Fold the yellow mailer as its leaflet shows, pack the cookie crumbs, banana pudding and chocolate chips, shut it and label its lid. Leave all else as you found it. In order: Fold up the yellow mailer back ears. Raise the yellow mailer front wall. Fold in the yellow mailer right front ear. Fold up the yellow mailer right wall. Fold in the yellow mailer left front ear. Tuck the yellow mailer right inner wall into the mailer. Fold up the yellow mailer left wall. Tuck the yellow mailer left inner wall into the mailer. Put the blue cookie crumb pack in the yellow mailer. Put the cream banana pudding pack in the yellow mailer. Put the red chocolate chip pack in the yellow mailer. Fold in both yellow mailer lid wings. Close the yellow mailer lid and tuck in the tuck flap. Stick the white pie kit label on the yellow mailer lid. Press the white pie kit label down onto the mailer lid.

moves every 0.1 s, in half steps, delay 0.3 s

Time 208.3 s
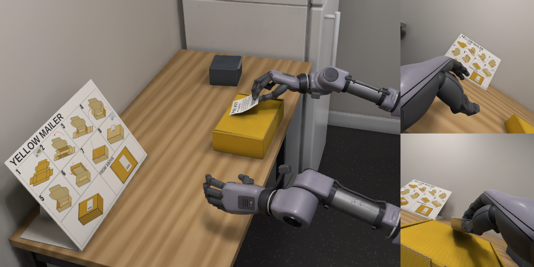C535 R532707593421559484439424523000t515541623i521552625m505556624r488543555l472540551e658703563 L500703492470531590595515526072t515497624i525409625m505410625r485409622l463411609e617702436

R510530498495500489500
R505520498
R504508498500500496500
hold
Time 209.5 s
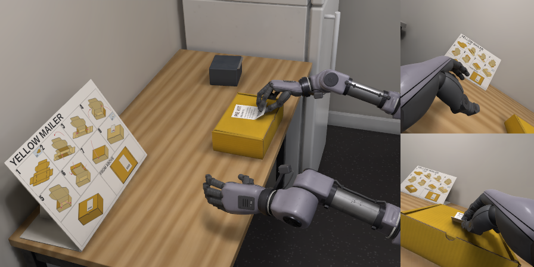C535 R534715592439576477421446529000t515540624i521553625m505557625r488543555l472540551e653703561 L500703492470531590595515526072t515497624i525409625m505410625r485409622l463411609e617702436

R485500505488500464500t500492500i501509500m500508500r500499503l500499502
R485502505487500462500t500486500i501512500m500510500r500497506l500499504
R485504505486500465500t500483500i501513500m500511501r500497506l500499504
R485504505486500465500t500480499i501512500m500511501r500498506l500499505
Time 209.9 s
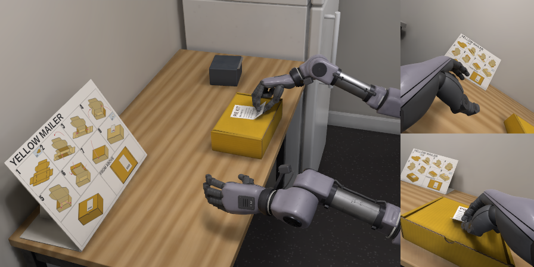C535 R532715593463588468409474533008t515536624i521557625m505561625r488543556l472540551e641702564 L500703492470531590595515526072t515497624i525409625m505410625r485409622l463411609e617702436

R489506505488500464500t500480498i501512500m500511500r500500505l500499504
R495504502487500462500t501478498i501511500m500518501l500499504
R500500500488500464500t501479499i501511500m500525503r500500502
R502500499490500474500t500493501i501511500m500531502
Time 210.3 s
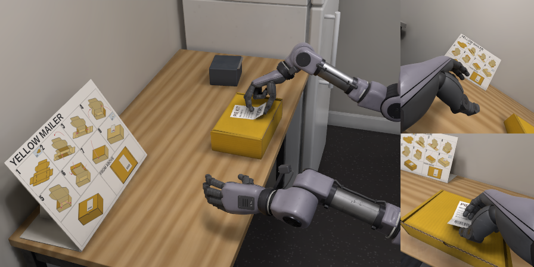C535 R530716594486591460406501535036t515519623i523573625m505568622r489540564l473538557e627698569 L500703493470531590595515526072t515497624i525409625m505410625r485409622l463411609e617702436

R504502498495500485500i501511500m500534501
R507506497497498493500t500501502i501508500m500534500
R507510497498498496500t500500501m500532500
R507510497m500531500
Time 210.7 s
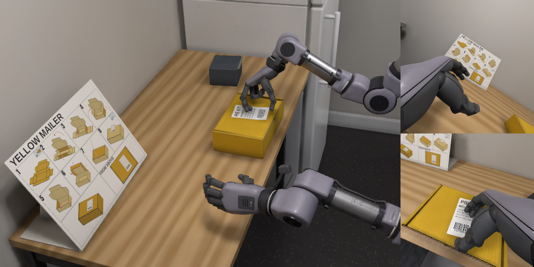C535 R531714594503589454408521534069t515502623i524587625m505583622r489540566l473537560e619695571 L500703493470531590595515526072t515497624i525409625m505410625r485409622l463411609e617702436

R508514494m500527499
R510516493m500521499
R508516494m500519499
R508516494m500517499
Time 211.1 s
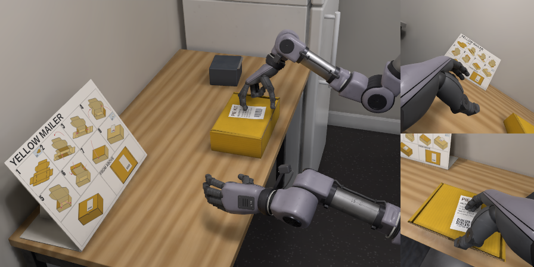C535 R532713594503589455408520534078t515501624i525591625m505599624r489540566l473537560e619695571 L500703493470531590595515526072t515497624i525409625m505410625r485409622l463411609e617702436

R510516493m500515500
R510516493m500512500
R509516491m500509500
R509516491m500506500
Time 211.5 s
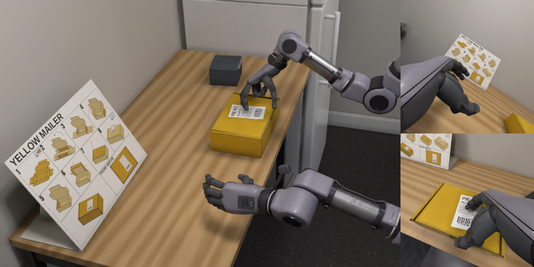C535 R533712594502589455408520534080t515501624i525591625m505602624r489540566l473537560e620696571 L500703493470531590595515526072t515497624i525409625m505410625r485409622l463411609e617702436

Rm500504501
Rm500500502
R506516495m500497502
Rm500495502
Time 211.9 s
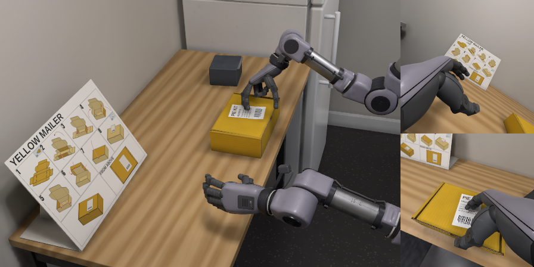C535 R534712593502589455408519534082t515501624i525591625m505606624r489540566l473537560e621696570 L500703493470531590595515526072t515497624i525409625m505410625r485409622l463411609e617702436

Rm500493502
R506516493m500491502
R506514493m500489502
R507498492m500488502
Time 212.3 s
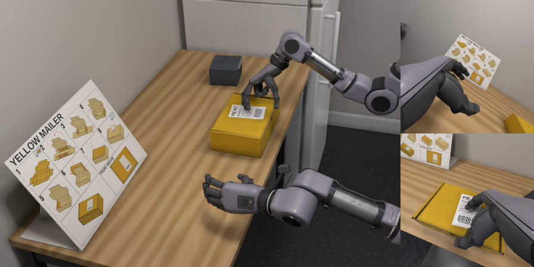C535 R534712593502589455408519534082t515501624i525591625m505605625r489540566l473537560e621696571 L500703493470531590595515526072t515497624i525409625m505410625r485409622l463411609e617702436

R506484495496500495500m500486502
R491484509500500504500m500492500
R472496526504500514500m500499499
R467506530506500519500
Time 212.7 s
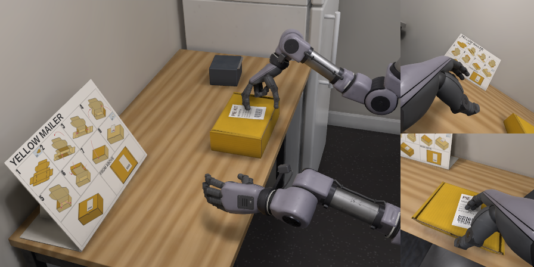C535 R535712593504589454408521534077t515501624i525591625m505595627r489540566l473537560e621696571 L500703492470531590595515526072t515497624i525409625m505410625r485409622l463411609e617702436

R469508529506500519500m500501499
R469508529507500521500
R469506529506500519500
R484506518505500511500
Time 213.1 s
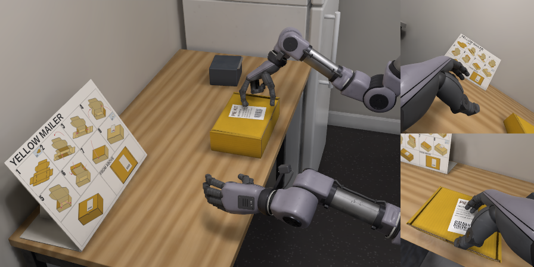C535 R530711597495590457407511535075t515501624i525591625m505592626r489540566l473537560e621695574 L500703492470531590595515526072t515497624i525409625m505410625r485409622l463411609e617702436

R494502507
R500500500501502502500
R500502500
R500512500
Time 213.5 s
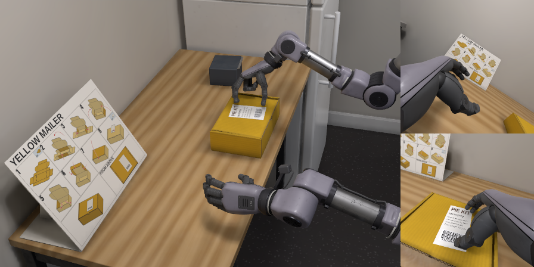C535 R524712602486591460406501534075t515501624i525591625m505592625r489540566l473537560e622695577 L500703493470531590595515526072t515497624i525409625m505410625r485409622l463411609e617702436

R499520498
R499524498
R500524500
R503520501
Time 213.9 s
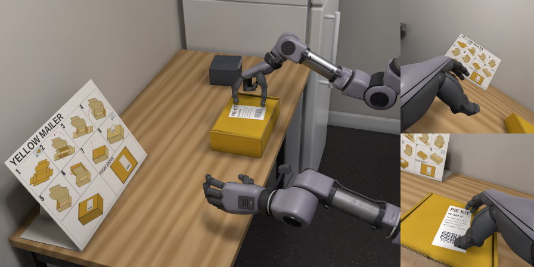C535 R524713602485591460406500535075t515501624i525591625m505592625r489540566l473537560e622695576 L500703492470531590595515526072t515497624i525409625m505410625r485409622l463411609e617702436

R505516498
R506504495m500504502
R502490490m500505502
R495486478m500504502
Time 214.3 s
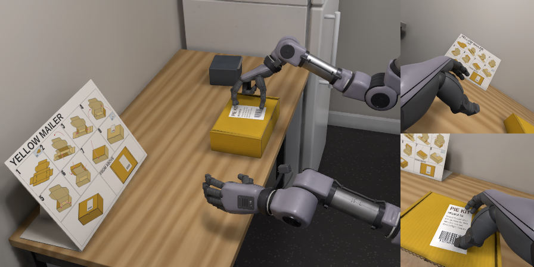C535 R523715602483591461406498535074t515501624i525591625m505589624r489540566l473537560e623695576 L500703493470531590595515526072t515497624i525409625m505410625r485409622l463411609e617702436

R488486468m500501501
R486496465m500499500
R487506466m500498499
R491520475
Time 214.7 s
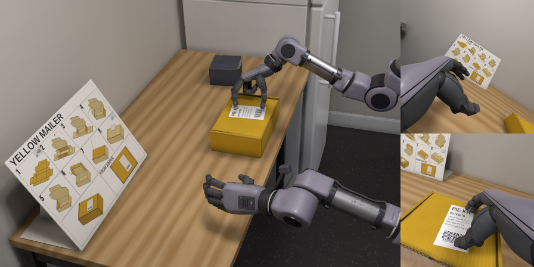C535 R523713599485591461406500535076t515501624i525591625m505594626r489540566l473537560e620695572 L500703493470531590595515526072t515497624i525409625m505410625r485409622l463411609e617702436

R496528486
R500522496
hold
R505506496m500502502
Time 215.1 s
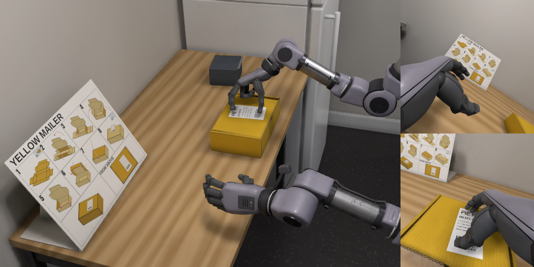C535 R520715594484591461406499535074t515502624i525591625m505591624r489540566l473537560e619696567 L500703493470531590595515526072t515497624i525409625m505410625r485409622l463411609e617702436

R505494496m500503502
R503482497m500502502
R501474497
R498480501m500499500
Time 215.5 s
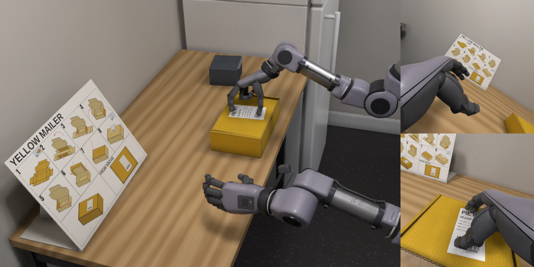C535 R521715593484591461406499535075t515501624i525591625m505592625r489540566l473537560e619696566 L500703493470531590595515526072t515497624i525409625m505410625r485409622l463411609e617702436

hold
R500500500
hold
hold
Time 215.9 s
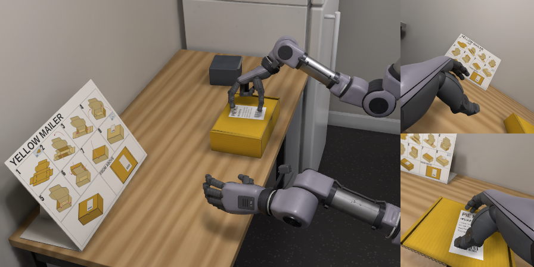C535 R521711593485591460406500535075t515502624i525591625m505592626r489540566l473537560e618695567 L500703492470531590595515526072t515497624i525409625m505410625r485409622l463411609e617702436

hold
R510464507t500497500i500503500m500503500
R523430518t500494500i501507500m500506500
R542426536t500491500i501507501m500509500
R561452547t500490499i501510499m500511500
R572470553t500492499i501507499
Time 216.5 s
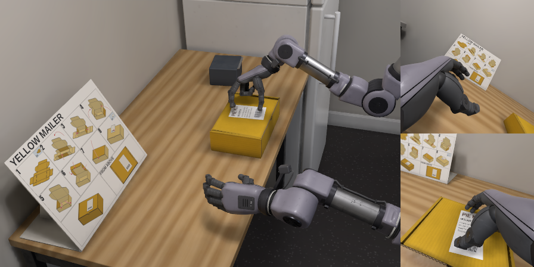C535 R522706594485591460406500535078t515500624i525593625m505594626r489540566l473537560e617694569 L500703492470531590595515526072t515497624i525409625m505410625r485409622l463411609e617702436

R576476558
R576482558
R570484554
R546490534
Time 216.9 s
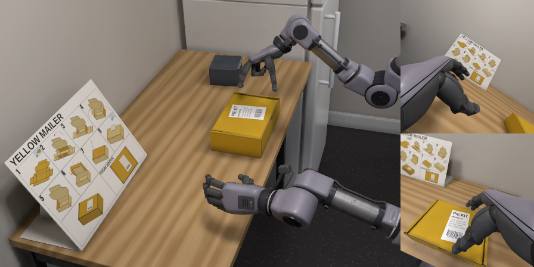C535 R537696605485591461406500535096t515488623i526605624m505605626r489540566l473537560e630695586 L500703492470531590595515526072t515497624i525409625m505410625r485409622l463411609e617702436

R517496514
R500500500
hold
hold
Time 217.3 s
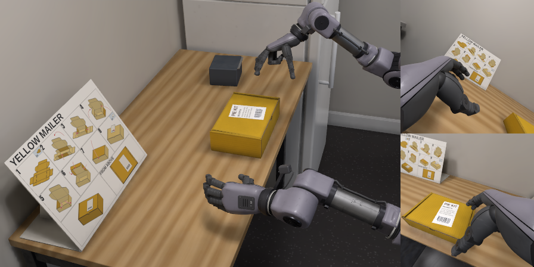C535 R547694613485591461406500535096t515488623i526605624m505606626r489540566l473537560e645691601 L500703493470531590595515526072t515497624i525409625m505410625r485409622l463411609e617702436

hold
hold
hold
hold
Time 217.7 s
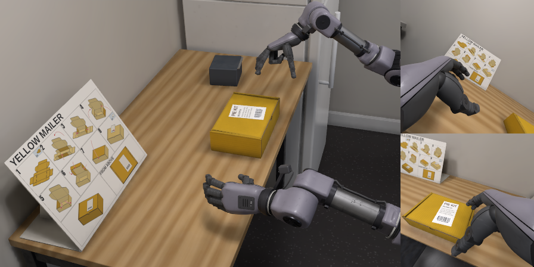C535 R547694613485591460406500535096t515488623i526605624m505606626r489540566l473537560e645691601 L500703493470531590595515526072t515497624i525409625m505410625r485409622l463411609e617702436

hold
hold
hold
hold
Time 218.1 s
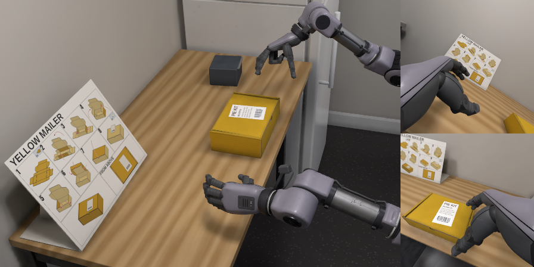C535 R547694613485591460406500535096t515488623i526605624m505606626r489540566l473537560e645691601 L500703492470531590595515526072t515497624i525409625m505410625r485409622l463411609e617702436

hold
hold
hold
hold
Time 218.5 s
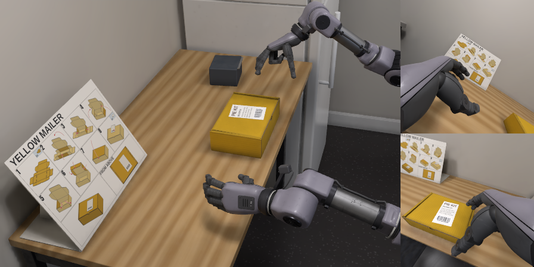C535 R547694613485591460406500535096t515488623i526605624m505606626r489540566l473537560e645691601 L500703492470531590595515526072t515497624i525409625m505410625r485409622l463411609e617702436

done
